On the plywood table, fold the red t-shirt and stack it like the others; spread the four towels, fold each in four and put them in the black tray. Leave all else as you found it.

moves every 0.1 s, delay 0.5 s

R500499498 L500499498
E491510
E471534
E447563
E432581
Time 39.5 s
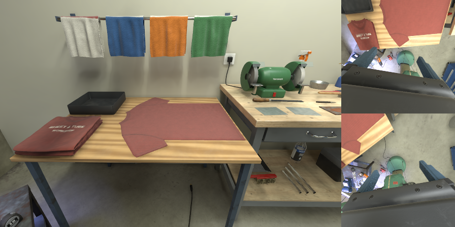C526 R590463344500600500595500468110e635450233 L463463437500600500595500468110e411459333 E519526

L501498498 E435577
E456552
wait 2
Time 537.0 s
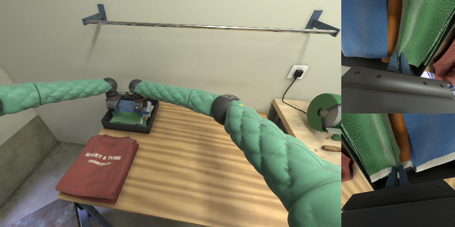C542 R455672439501600504515496599007e554594359 L415673443500600504485504401008e358571336 E500541

R502498499 L502498499
R503497499
hold
hold
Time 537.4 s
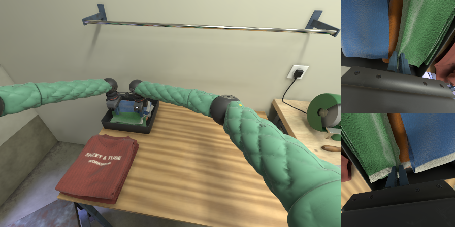C542 R455672439501600504515496599007e555594359 L415673444500600504485504401008e358571336 E500541

hold
hold
R501500503499500500500 L501499503499500500500
R501501506498500501500 L501500507498500500500
R501502507497499501500 L501500508497499500500
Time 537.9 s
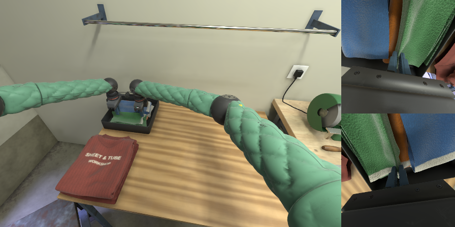C542 R456672439501600504515496599007e555594359 L415673444500600504485504401008e358571336 E500541

R502501507 L501500508497499500500
R502500506499500500500 L501500507
R502500505 L502500506
hold
L501499500
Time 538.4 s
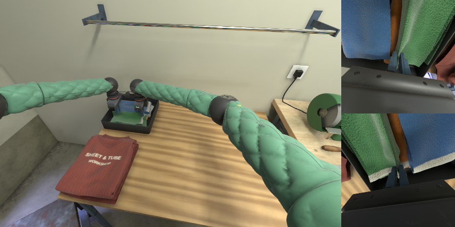C542 R456673441500600502515498599007e552595359 L415673446500600502485502401008e362572339 E500541

R502498499
L501498499
R501498499500500500505 L501498499500500501504
R501499499 L501499499
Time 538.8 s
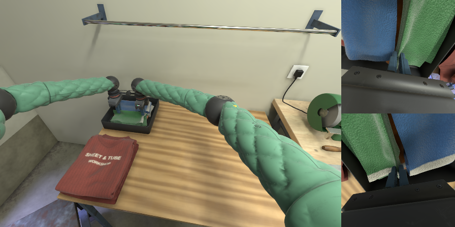C542 R456674444500600500515500599007e549595359 L416674449501600500486500401008e365574340 E500541

R501500499500500500508 L501500500501500501507
R501499499
R501498500500500500507 L501498500500500500507
L501497500e513505508
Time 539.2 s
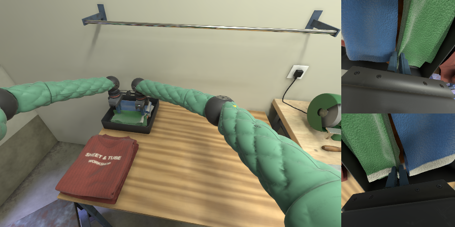C542 R456674444500600500515500599007e549595359 L416674449500600500485500401008e365574341 E500541

R501497499 L501496500
R501493500501500500500 L502492501501500500500
R501488501502500500500 L501489501502500500500
R502484501503500500500e488492502 L501485501503500500500
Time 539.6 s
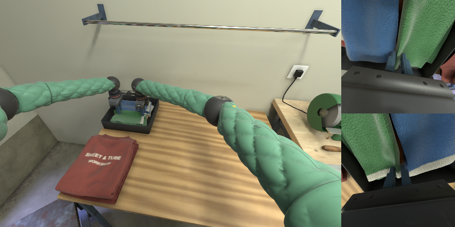C542 R456675445500600500515500599022e548595358 L416675450500600500485500401022e365574341 E500541

R502482501503500500504 L501482500503500500504
R501480499504500500500 L501480499504500500500
R501483496505500499503 L500481498505500499506
R500482495506500499500 L501482496506500499500
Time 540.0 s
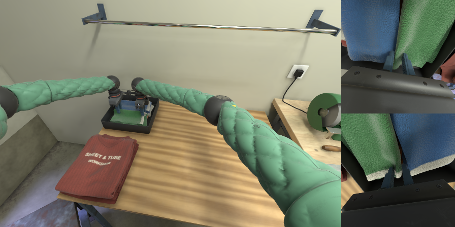C542 R456673445500600501515499599023e549594359 L416673450500600501485501401022e365572341 E500541

R499481494506500499500 L500482494506500499500
R500481492506500499500 L500480493506500499500e494495496
R501482491506500499500 L500480493506500499500
R501487493 L501487495
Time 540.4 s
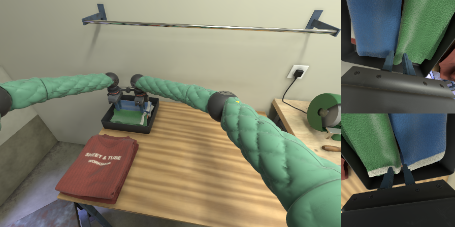C542 R456666445501600506515494599028e553589361 L416666451500600506485506401028e361568338 E500541

L501495497501500500503
hold
hold
hold
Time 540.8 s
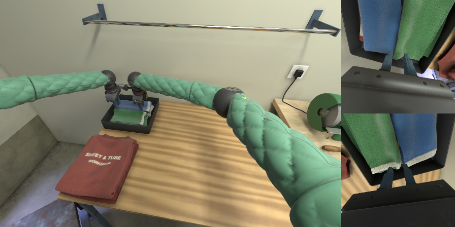C542 R456659443503599516515483598028e559586362 L416658448502599516486517402028e354564333 E500541

hold
hold
hold
R502486494503500500512 L501486495502500500509
